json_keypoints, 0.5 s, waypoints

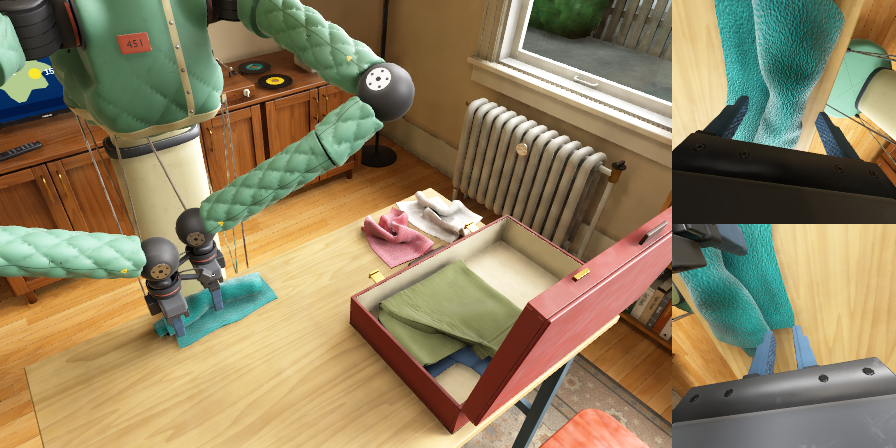R 523 -186 57, 1 0 -100, 100 0 1, 24. L 452 -79 42, 0 0 -100, -100 5 0, 91. Base. Camera 1314 -293 939, -64 44 -63, 56 83 1
{"right": {"points": [522.0, -186.6, 177.2, 501.1, -186.2, 57.0, 545.1, -186.3, 57.4]}, "left": {"points": [451.3, -78.7, 161.6, 396.5, -75.6, 41.4, 507.1, -81.5, 41.9]}, "base": [0.0, 0.0, 0.000]}

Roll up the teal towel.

{"right": {"points": [496.4, -182.3, 200.3, 457.0, -182.1, 79.9, 537.9, -182.1, 80.6]}, "left": {"points": [456.4, -55.2, 195.1, 399.4, -51.9, 75.2, 513.0, -56.9, 75.0]}, "base": [0.0, 0.1, 0.000]}
